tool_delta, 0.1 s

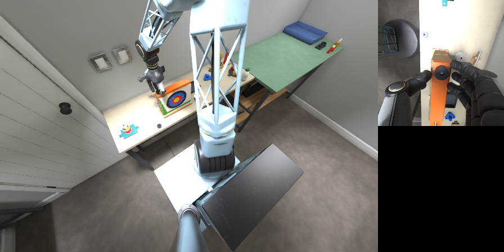R -197 606 617, -1 100 2, -60 -3 80, 47, tips 0 -34 176, 30 29 177, 0 36 179, -30 27 177. Base. Camera 864, 0 87 50, 100 0 0

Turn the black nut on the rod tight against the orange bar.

R500504500500501459489t500507500i500496501m500493500r500497501 B500500500
